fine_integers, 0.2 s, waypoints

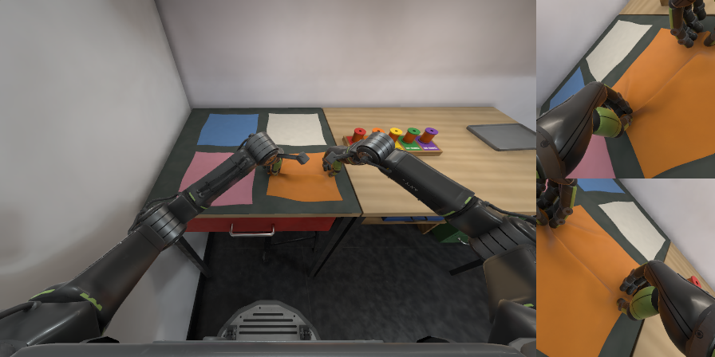R 561 -221 835, 3 1 -100, 97 24 3, 14, tips 16 35 123, 21 64 125, 4 65 125, -13 62 122, -28 65 109. L 555 -27 836, 2 -1 -100, -97 24 -2, 0, tips 17 -46 121, 21 -60 126, 4 -57 124, -12 -52 122, -28 -55 110. Base. Head 0 49. Camera 100 -1 1323, 66 0 -75, 0 -100 0
56052,-22069,83458,19200,24608,437,1424,1551,3550,12291,2104,6398,12480,385,6548,12518,-1270,6240,12158,-2765,6459,10926,55471,-2723,83559,-19252,24708,-233,0,1727,-4575,12117,2140,-5980,12563,394,-5677,12413,-1227,-5242,12173,-2806,-5497,10963,0,0,0,-10,8498

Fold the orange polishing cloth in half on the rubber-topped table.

55834,-22093,83048,19262,24676,280,435,1650,4694,11936,2053,5640,12278,385,6101,12364,-1265,6014,12156,-2718,6300,10924,55469,-2691,83325,-19295,24719,-156,0,1908,-6761,10896,1954,-4020,11735,473,-5037,12110,-1228,-5327,12175,-2707,-5399,10963,-7,5,-3,-16,8497
